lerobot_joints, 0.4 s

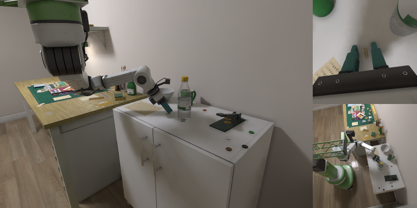R joints -75 64 91 122 -55 -70 159, 780 7 28, 52 -24 -82, -42 -91 0, 30. Torso joints 334. Camera 208 -642 370, 57 75 -34, 79 -62 -4
{"j1.pos": -75.0, "j2.pos": 63.5, "j3.pos": 91.4, "j4.pos": 121.9, "j5.pos": -54.7, "j6.pos": -69.8, "j7.pos": 159.4, "grip.pos": 32, "t1.pos": 334.1}

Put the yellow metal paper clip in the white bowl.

{"j1.pos": -74.5, "j2.pos": 65.4, "j3.pos": 93.9, "j4.pos": 121.0, "j5.pos": -54.3, "j6.pos": -66.9, "j7.pos": 157.8, "grip.pos": 32, "t1.pos": 333.9}
